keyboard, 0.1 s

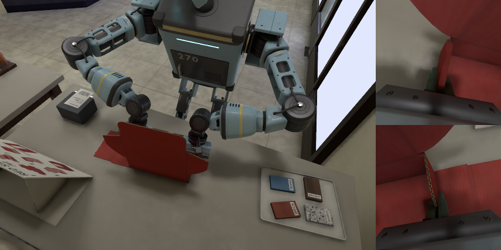R -176 761 507, -9 93 -36, -97 0 25, 3. L 47 756 434, -11 91 -39, -97 0 26, 10. Base. Camera 778, 3 76 65, 100 -4 0

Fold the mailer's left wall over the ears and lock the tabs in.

R> r4 L> r1 x1
